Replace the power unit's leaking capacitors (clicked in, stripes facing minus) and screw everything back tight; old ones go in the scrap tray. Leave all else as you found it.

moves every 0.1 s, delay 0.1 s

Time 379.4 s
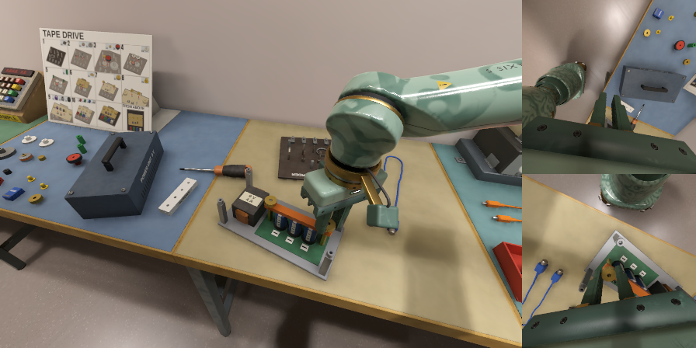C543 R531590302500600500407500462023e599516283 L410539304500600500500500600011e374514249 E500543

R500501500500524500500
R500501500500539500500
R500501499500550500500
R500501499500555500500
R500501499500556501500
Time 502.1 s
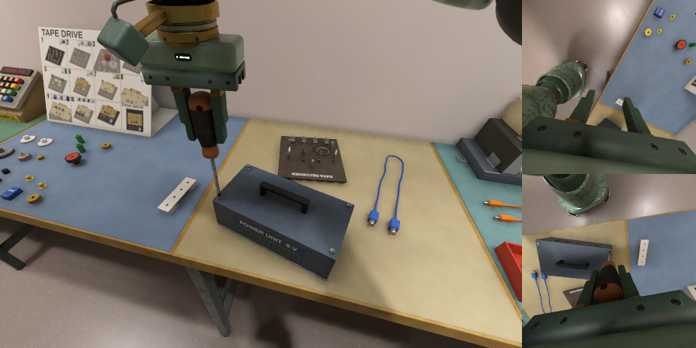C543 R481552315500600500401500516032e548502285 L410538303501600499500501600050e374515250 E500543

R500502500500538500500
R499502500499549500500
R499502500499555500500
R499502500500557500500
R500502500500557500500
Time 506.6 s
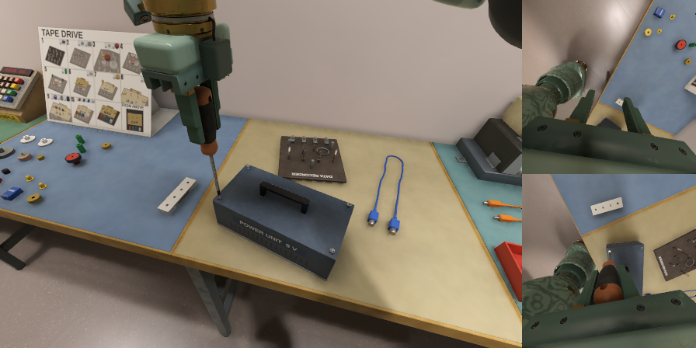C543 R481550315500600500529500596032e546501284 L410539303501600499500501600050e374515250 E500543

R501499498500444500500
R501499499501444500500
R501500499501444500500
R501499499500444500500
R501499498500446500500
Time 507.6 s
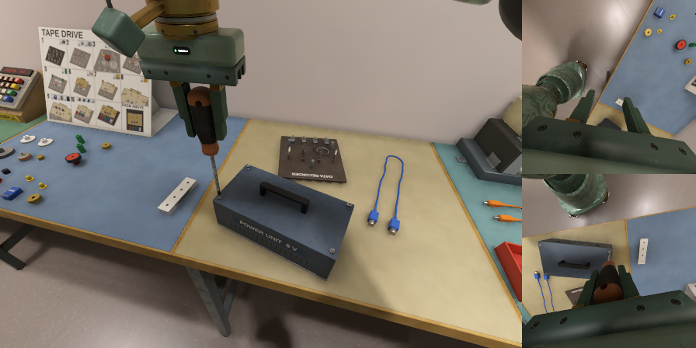C543 R481550315500600500402500518032e547501284 L410539303501600499500501600050e374515250 E500543

hold
hold
R500500500
R500502500
R500505499
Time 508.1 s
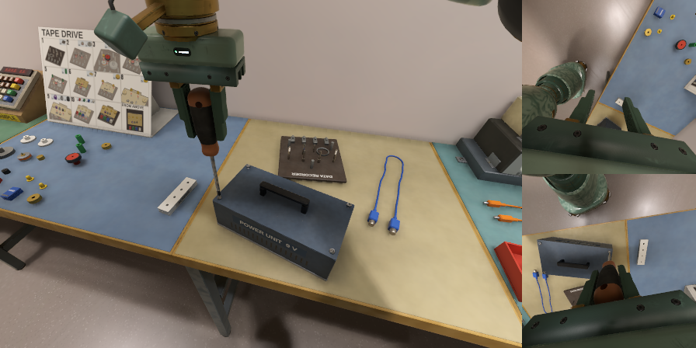C543 R481550315500600500401500515032e547501284 L410539303501600499500501600050e374515250 E500543

R500507499500501500500
R500504499500511500500
R500502499500523500500
R500502500500538500500
R499502500499549500500
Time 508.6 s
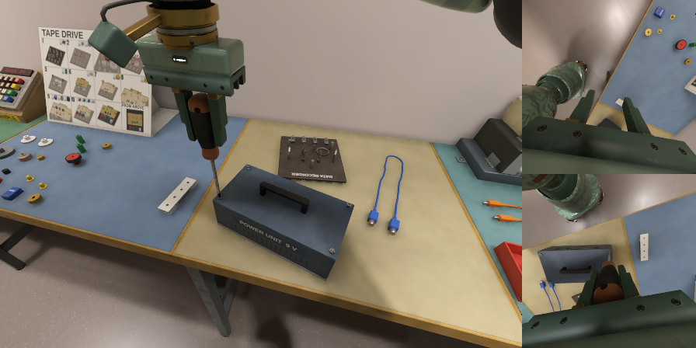C543 R481552315500600501407500537032e548502285 L410539303501600499500501600050e374515250 E500543

R499502500499555500500
R500502500500557500500
R500502500500557500500
R500502501499557500500
R500502501499557500500
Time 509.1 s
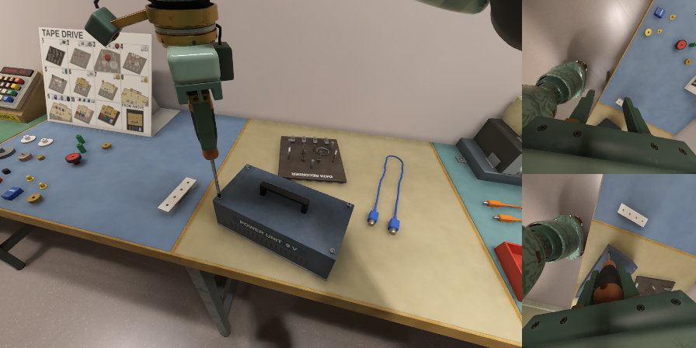C543 R481552315500600501479499598032e547502285 L410539303501600499500501600050e374515250 E500543

R500502501499556500500
R500502500500556500500
R501502500500557500500
R501502500499557500500
R501502500499556500500
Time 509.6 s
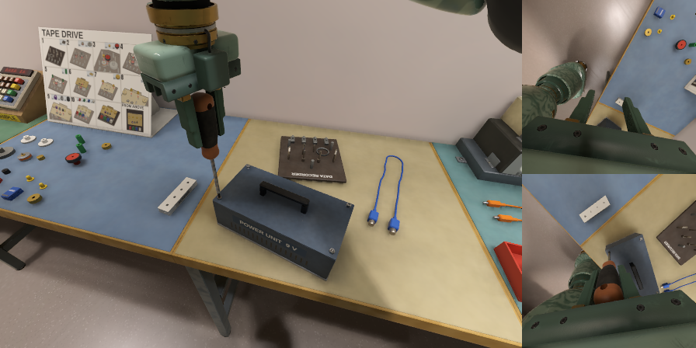C543 R481552316500600501572500569032e547502285 L410539303501600499500501600050e374515250 E500543

R501502500499556500500e500504503
R501502499500557500500
R501502500499557500500
R501502500499557500500
R501502499499557500500
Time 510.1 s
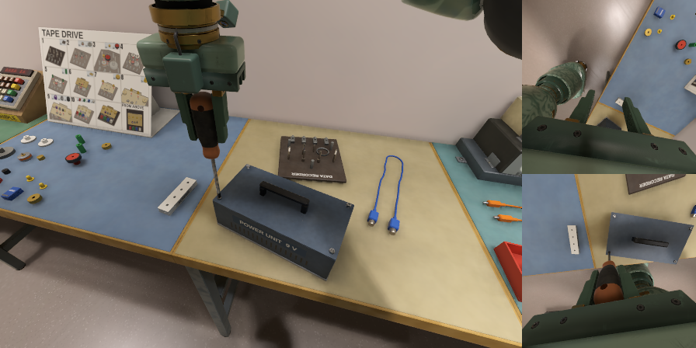C543 R481552316500600500597500476032e547503286 L410539303501600499500501600050e374515250 E500543

R501502498500556500500
R501502499500556500500
R501502499499557500500
R501502499499557500500
R501502499500555500500e502506504
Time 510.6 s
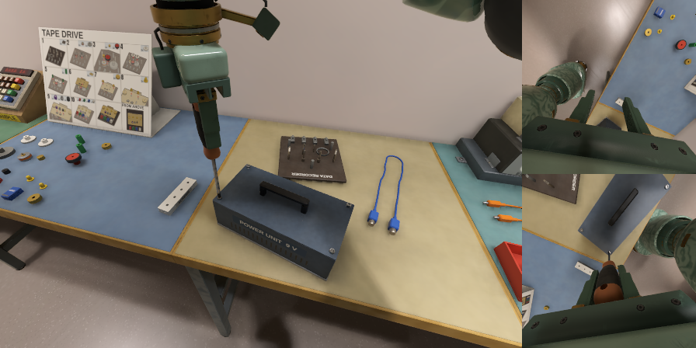C543 R482552316500600500531500405032e548503286 L410539303501600499500501600050e374515250 E500543

R500502499500545500500
R500501499500533500500
R500497499500519500500
R501493499500506500500
R501492500500490500500
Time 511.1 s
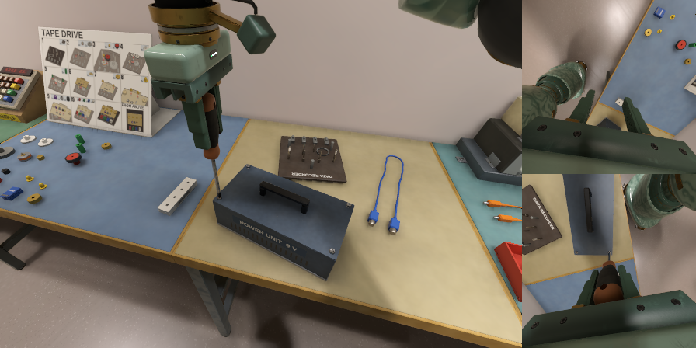C543 R482552315500600500473500404032e548504287 L410539303501600499500501600050e374515250 E500543

R500496500500477500500
R500499500500462500500
R500500500500451500500
R500499501500445500500
R499499500501444500500
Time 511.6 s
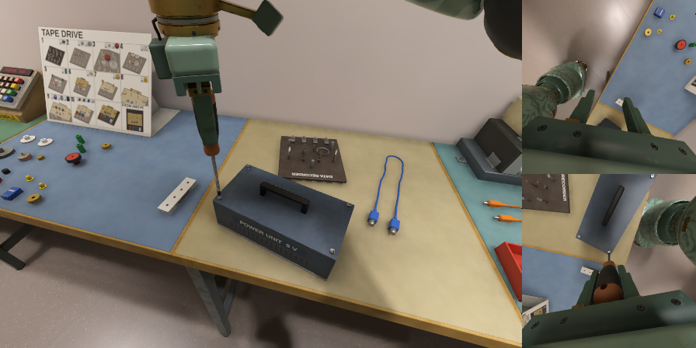C543 R482550315500600500531500405032e548503286 L410539303501600499500501600050e374515250 E500543

R499499500501444500500
R499499500500445500500
R499499500500445500500
R499499499501444500500
R499499499501444500500
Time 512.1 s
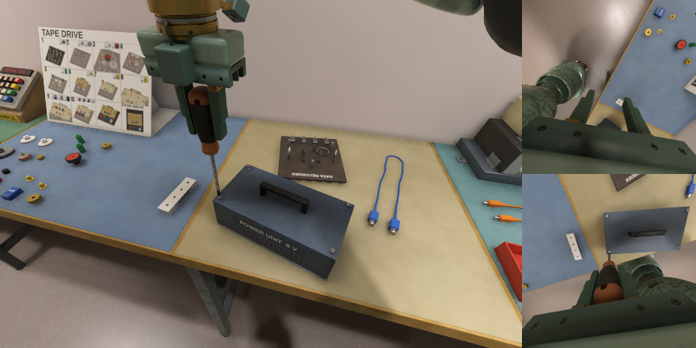C543 R481550316500600500597500476032e547503285 L410539303501600499500501600050e374515250 E500543

R499499499500444500500
R499500499500444500500
R499500499500444500500
R500499499500444500500
R500499498500444500500
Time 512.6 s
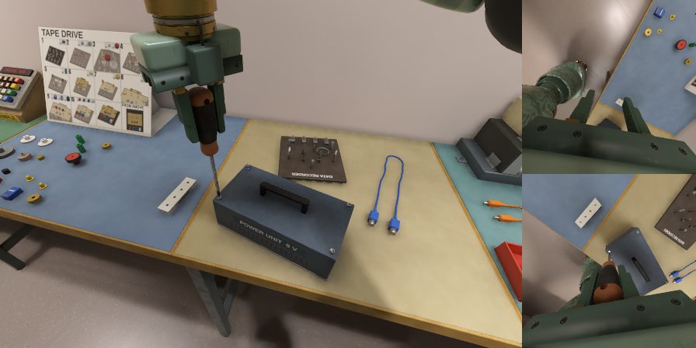C543 R481550316500600500572500569032e546502285 L410539303501600499500501600050e374515250 E500543

R500499498501444500500
R500499498501444500500
R501499498500444500500
R501499498500444500500
R501499498500444500500
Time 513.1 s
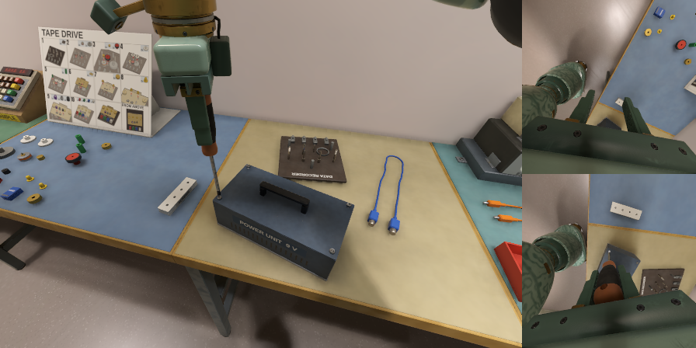C543 R481550315500600500479500598032e547501284 L410539303501600499500501600050e374515250 E500543

R501499498500444500500
R501500499500444499500
R501500499500446499500
R501499499500455500500
R501499499500467500500
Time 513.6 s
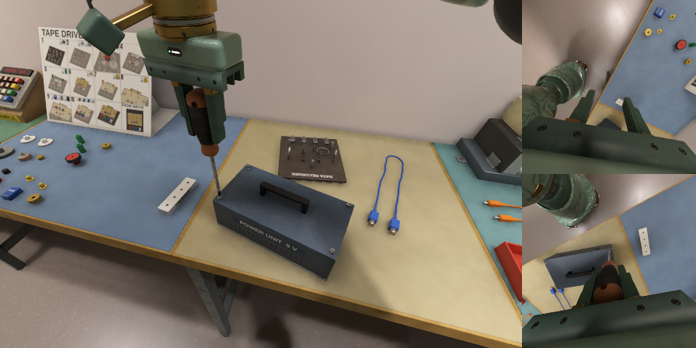C543 R481550314501600500407501537032e547501284 L410539303501600499500501600050e374515250 E500543

R501499500500482500500
hold
R500499499
hold
hold
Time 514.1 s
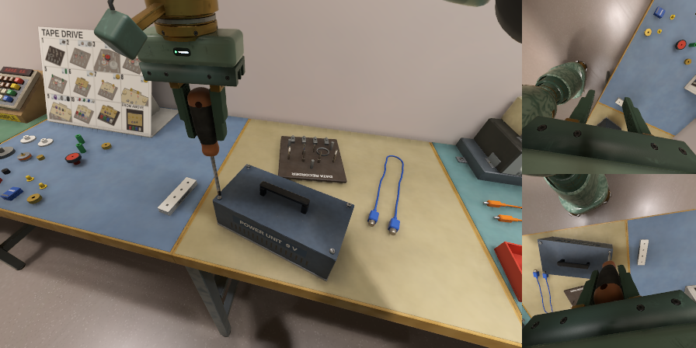C543 R481550315500600500401501515032e547501284 L410539303501600499500501600050e374515250 E500543

hold
R500501500
R500503500
R500505499
R500506499501501500500
R500504500501511500500
R500502500500523500500
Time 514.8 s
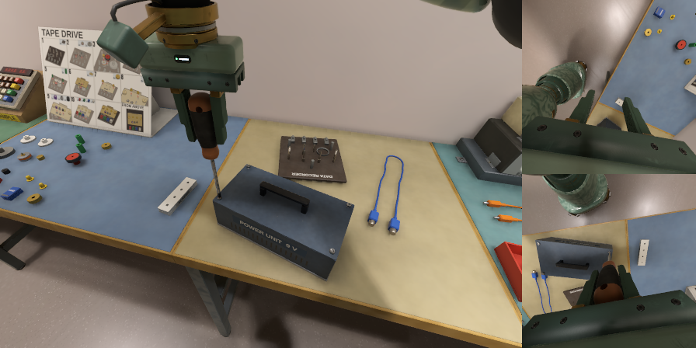C543 R481552314500600500401500516032e547502285 L410539303501600499500501600050e374515250 E500543

R500502500499538500500
R500502500500550500500
R500502500500556500500
R500502500500556500500
R500502501499556500500
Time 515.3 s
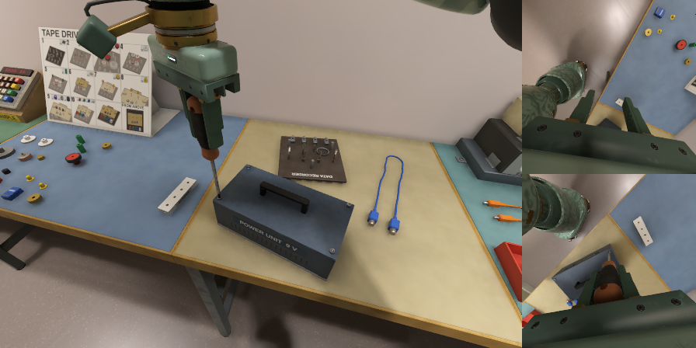C543 R481552315500600501435499576032e547502285 L410539303501600499500501600050e374515250 E500543

R500502501499557500500
R500502501499557500500
R500502500500557500500
R500502500500557500500
R501502500500556500500
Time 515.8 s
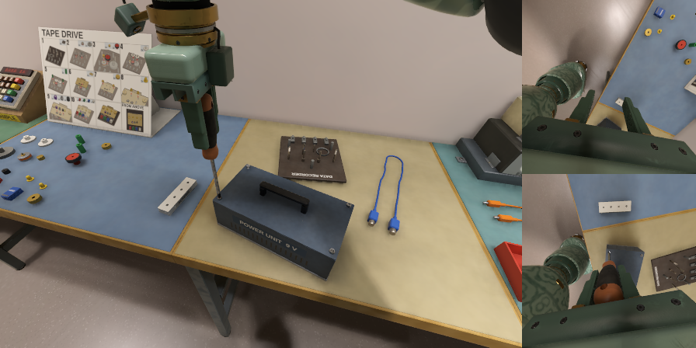C543 R481552315500600500529500596032e547502285 L410539303501600499500501600050e374515250 E500543

R501502501499556500500
R501502500499557500500
R501502500499557500500e500504503
R501502499500556500500
R501502500499556500500
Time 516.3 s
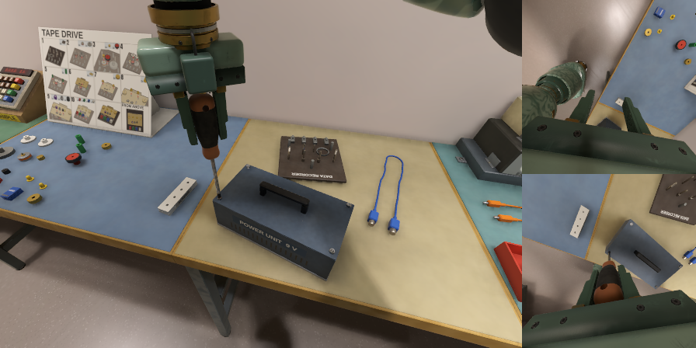C543 R481552316500600500593500535032e547503286 L410539303501600499500501600050e374515250 E500543

R501502500499557500500
R501502499499557500500
R501502498500557500500
R501502498500557500500
R501502499499556500500
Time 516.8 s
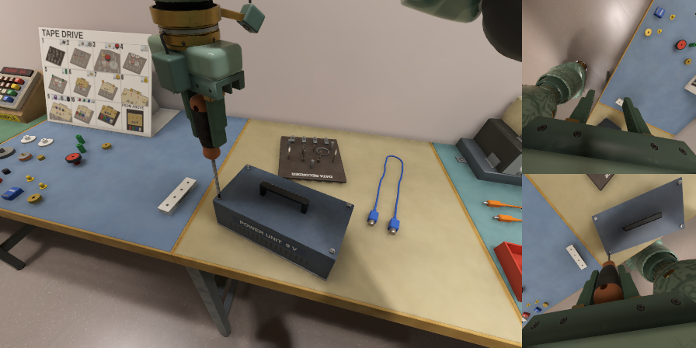C543 R482552316500600501573500432032e548503286 L410539303501600499500501600050e374516250 E500543

R501502499499556500500e500506504
R500502499499555500500
R500502499500546500500
R500501499500534501500
R501497499500518501500
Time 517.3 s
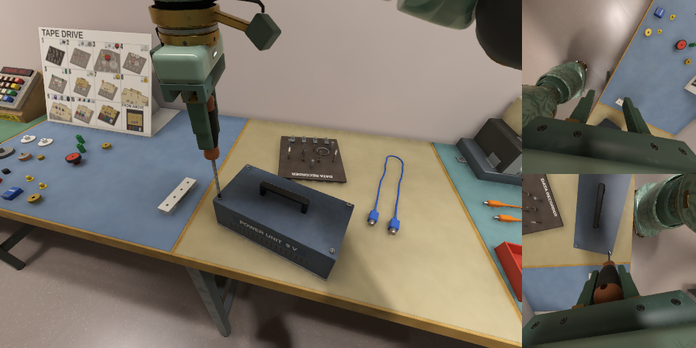C543 R482552315501600500494500400032e548505287 L410539303501600499500501600050e374515250 E500543

R501493500500505500500
R500492500500490500500
R499496499500477500500
R500499500500462500500
R500500501500451500500
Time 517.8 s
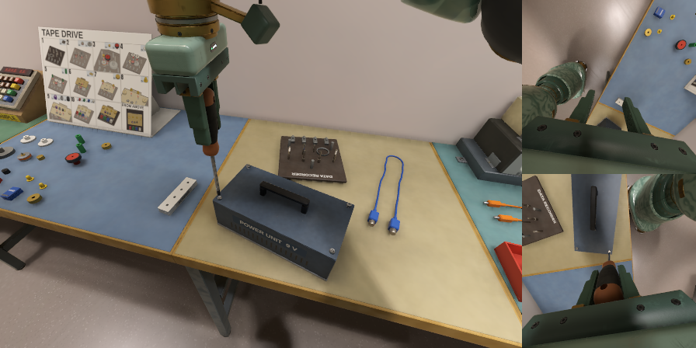C543 R482550315500600500488500401032e548504286 L410539303501600499500501600050e374515250 E500543

R500499501500446500500
R500499500501445500500
R500499499501444500500
R499499500500444500500
R499499500500444500500
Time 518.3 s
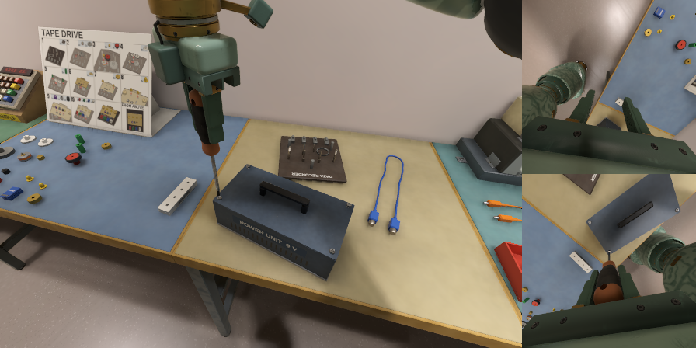C543 R482550316500600500573500432032e548503286 L410539303501600499500501600050e374515250 E500543

R499499500501444500500
R499499499501444500500
R499499499500444500500
R499499499500444500500
R499499499501444500500
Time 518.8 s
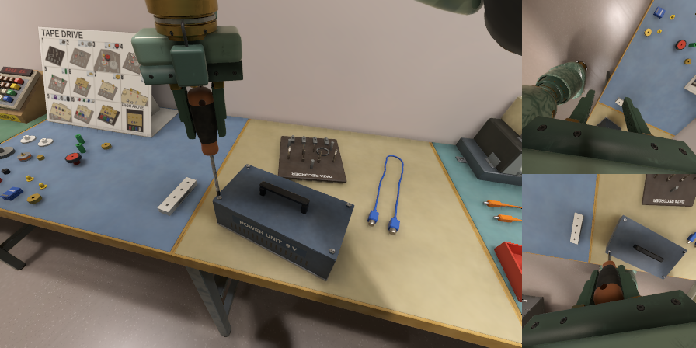C543 R481550316500600500597500526032e546502285 L410539303501600499500501600050e374515250 E500543

R500500498501444500500
R500500498500444500500
R500499499500444500500
R500499499500444500500
R501499498500444500500
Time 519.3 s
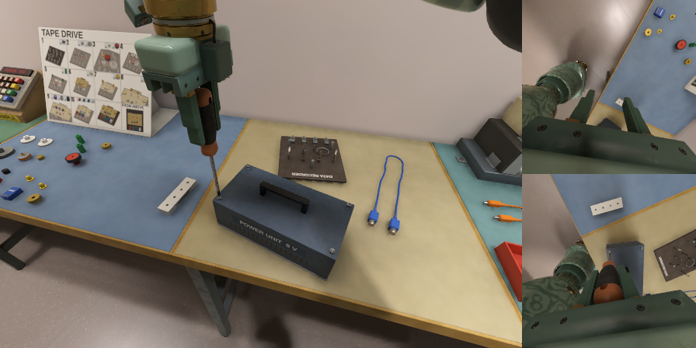C543 R481550315500600500529500596032e546502285 L410539303501600499500501600050e374515250 E500543

R501499498500444500500
R501499498500445500500
R501500498501445500500
R501499499501444500500
R501499499500445500500
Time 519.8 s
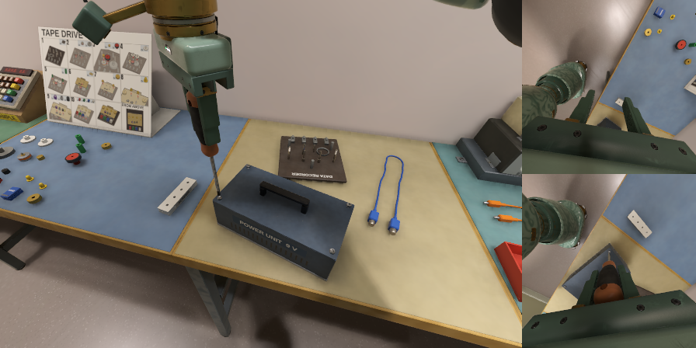C543 R481550315500600500435500576032e547501284 L410539303501600499500501600050e374515250 E500543

R501499499500455499500
R501500499500468499500
R500499499500482500500
hold
hold
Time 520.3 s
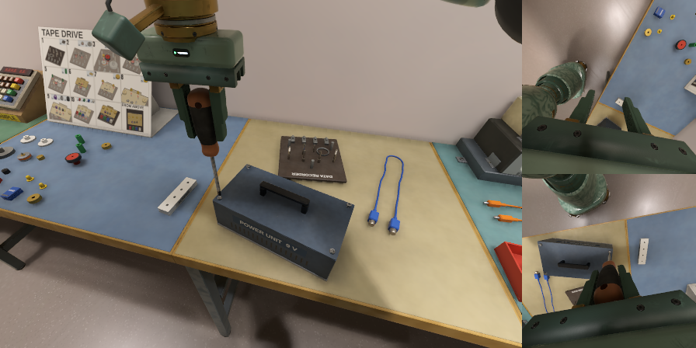C543 R481550315500600500401500516032e547501284 L410539303501600499500501600050e374515250 E500543

hold
R500501500
R500502500
R501505499
R501506499501502500500
R500504499500511500500
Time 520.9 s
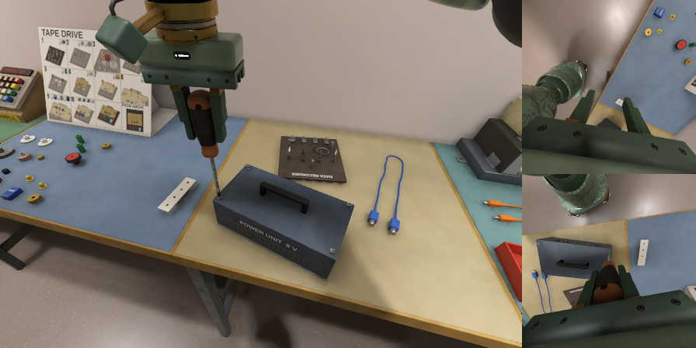C543 R481552315500600500401500515032e547502285 L410539303501600499500501600050e374515250 E500543

R500502500500524500500
R499502500500539500500
R499502500500551500500
R499502500500557500500
R500502501500559500500
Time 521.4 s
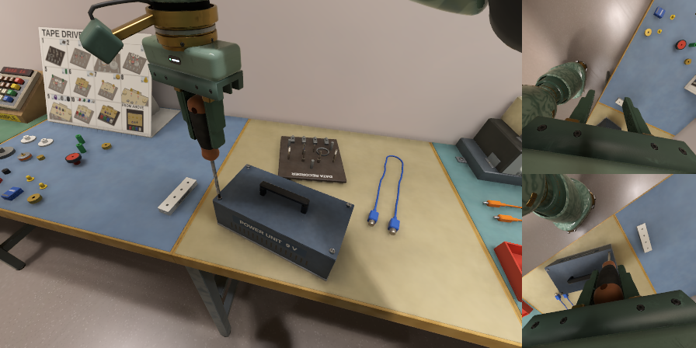C543 R481552315500600500422500562032e547502285 L410539303501600499500501600050e374515250 E500543

R500502501500559500500
R500502501500558500500
R500502501500553500500
R501502500500547500500
R501502500500537500500
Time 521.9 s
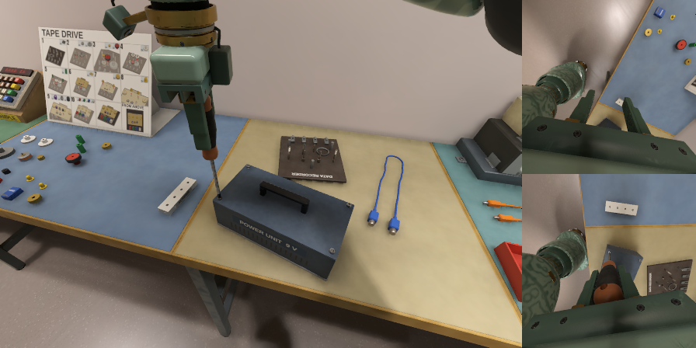C543 R481552315500600500512500599032e547502285 L410539303501600499500501600050e374515250 E500543

R500502500500528500500
R500502500499523500500
R500502500499522500500
R501502500500522500500
R501502499500522500500
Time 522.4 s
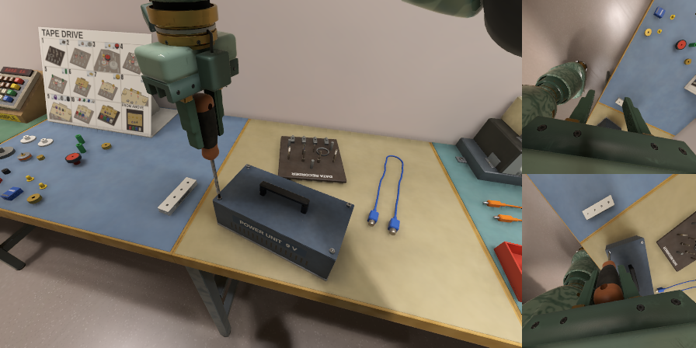C543 R481552316500600500560500580032e547503285 L410539303501600499500501600050e374515250 E500543

R500502500500522500500
R500502500499522499500e498504502
R500502500499522500500
R501502499500522500500
R501502499500522500500
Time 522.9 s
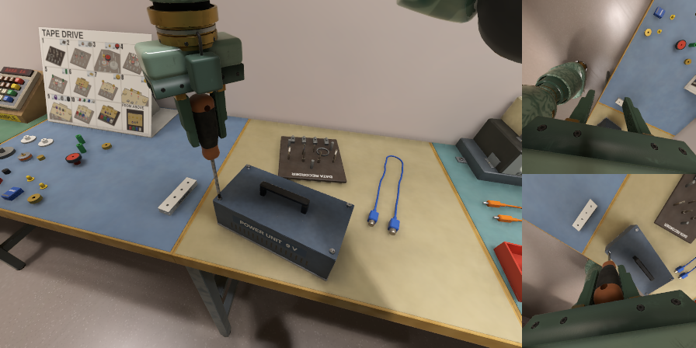C543 R481553316500600500586500551032e547504286 L410539303501600499500501600050e374516250 E500543

R500502499500522500500
R500502500499522500500
R500502500499522500500
R501502500500522500500
R501502499500522500500
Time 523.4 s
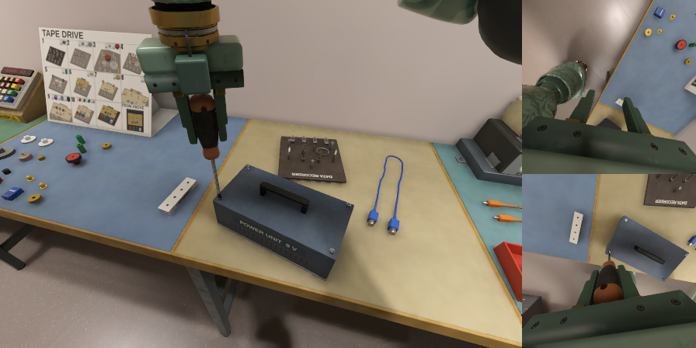C543 R481553316500600500599500514032e547504286 L410539303501600499500501600050e374516250 E500543

R501502499500522500500
R500502499499523500500
R500502500499523500500
R500502499499522500500
R500502499500517500500
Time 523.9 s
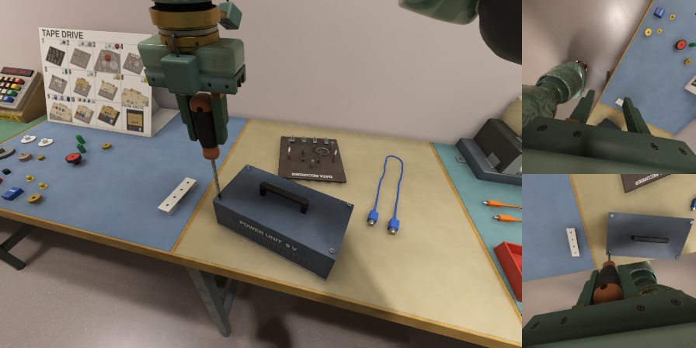C543 R481553316500600500597500476032e547504286 L410539303501600499500501600050e374516250 E500543

R500502499500511500500
R500502500499509500500
R501502500499508500500
R501502499500508500500
R500502499500508500500
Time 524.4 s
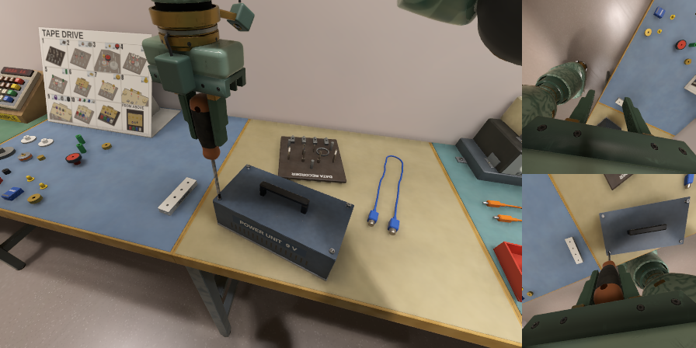C543 R481553316500600500590500456032e547504286 L410539303501600499500501600050e374516250 E500543

R500502499499509500500
R500502500499509500500
R501502499500508500500
R501502499500508500500
R500502500499509500500
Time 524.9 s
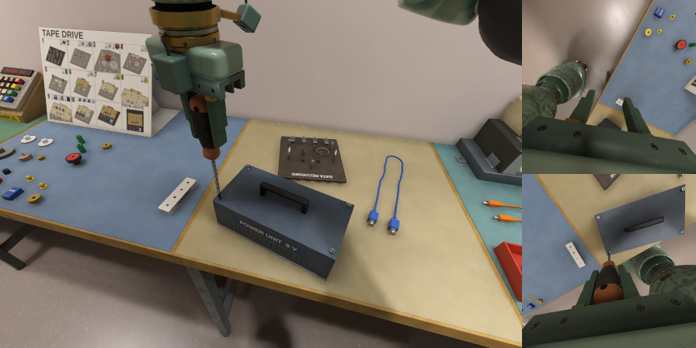C543 R482553316500600501584500445032e548504286 L410539303501600499500501600050e374516250 E500543

R500502500499509500500
R500502499500509500500
R500499500500498500500
hold
hold
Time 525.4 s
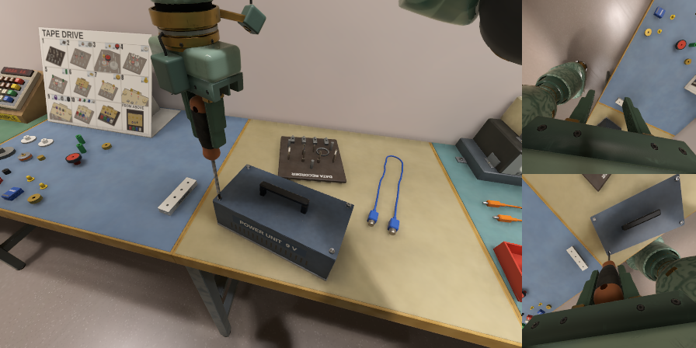C543 R481553316500600501579500438032e547504286 L410539303501600499500501600050e374516250 E500543

hold
hold
R500497499
R500494499
R500492499
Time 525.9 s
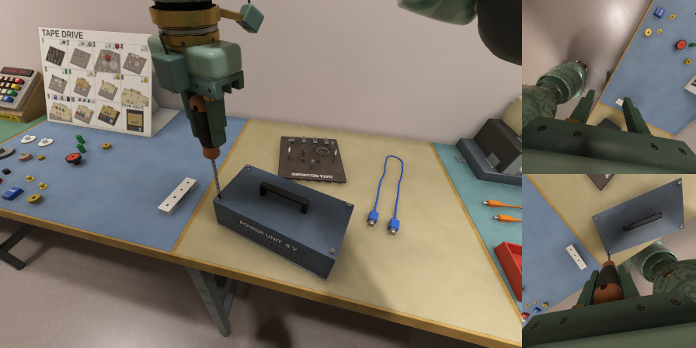C543 R481552316500600500580500440032e547504286 L410539303501600499500501600050e374516250 E500543

R500491499
R501490499
R501490500500499500500
R502492501500496500500
R503493504500490501500
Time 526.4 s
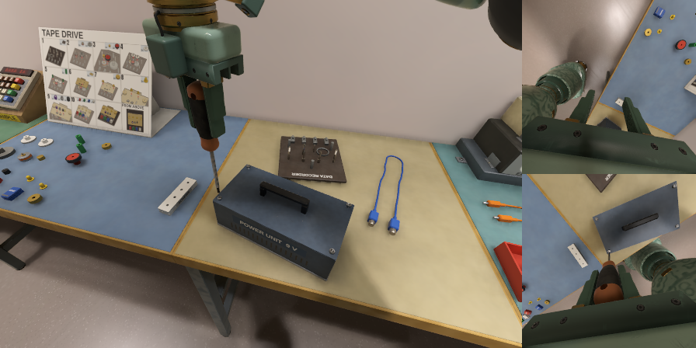C543 R482548316500600500580500440032e546502285 L410539303501600499500501600050e374516250 E500543

R507493511501474501500
R511493519501459500500
R512494523501452500500
R512496523501451500500
R512498522501450500500
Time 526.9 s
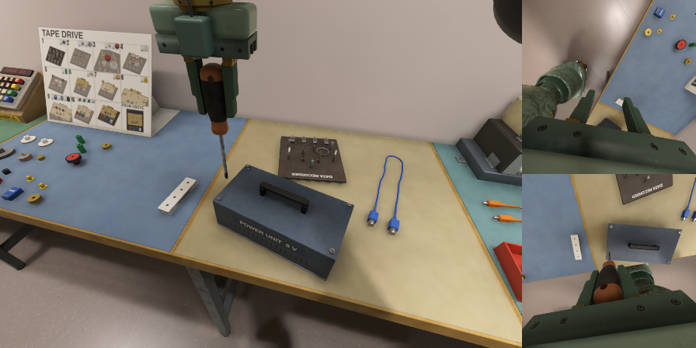C543 R486545323500600500599500489032e546501284 L410539303501600499500501600050e374516250 E500543

R512499522501450499500
R512500523501450499500
R512501521501452500500
R510502517501462500500
R507502511501474500500
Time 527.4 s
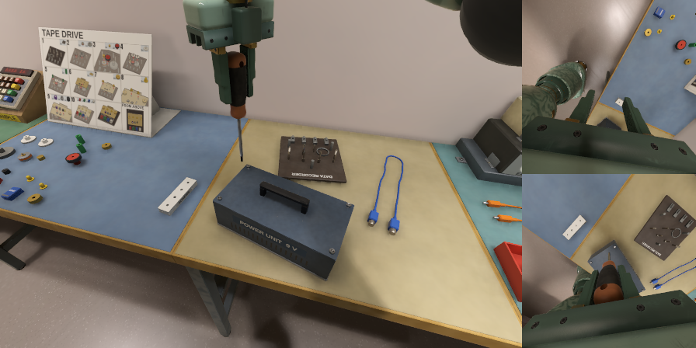C543 R492545335500600500572500570032e543504285 L410539303501600499500501600050e374516250 E500543

R503501505501486500500
hold
hold
hold
R501500499500489500500
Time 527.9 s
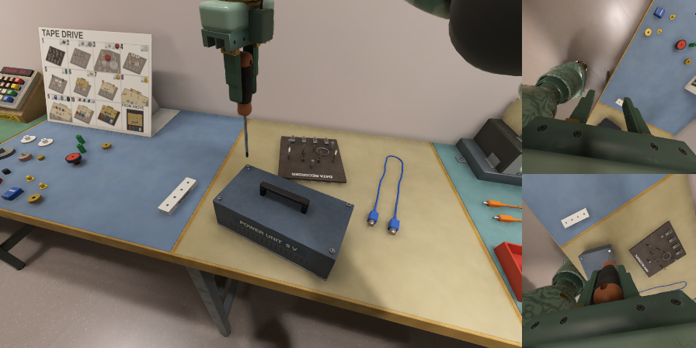C543 R494546338500600501553499585032e543505286 L410539303501600499500501600050e374516250 E500543

R502502498500476499500
R502503498500463499500
R501504499500453500500
R500504499500447500500
R500504499501446500500
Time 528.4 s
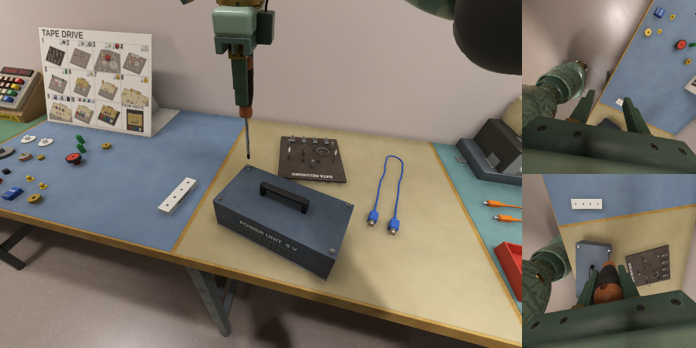C543 R494547338500600501516499599032e544505286 L410539303501600499500501600050e374516250 E500543

R500503499501446500500
R501503499501448500500
R501503498500457499500
R501502499500468499500
R500500499500483500500
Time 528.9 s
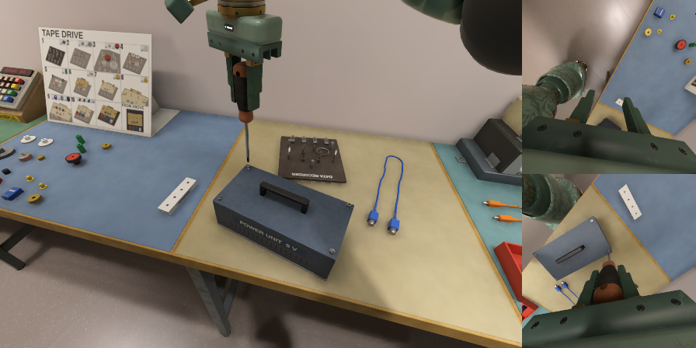C543 R494549337500600500424499565032e545505287 L410539303501600499500501600050e374516250 E500543

R500499499500494500500
hold
hold
R500501499
R500503499
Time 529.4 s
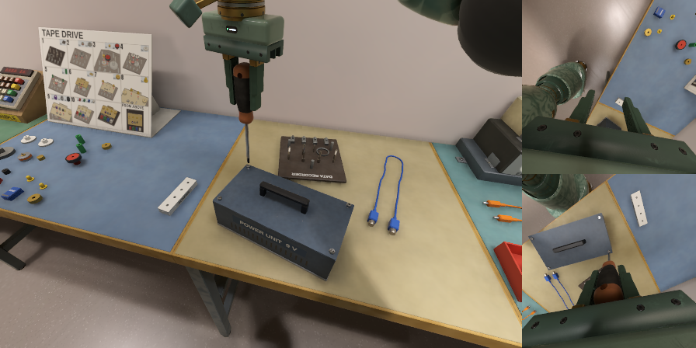C543 R494550337500600500415500553032e545506287 L410539303501600499500501600050e374516250 E500543

R501506499
R501507499501501500500
R500504499500511500500
R500502500500523500500
R500502501499538500500
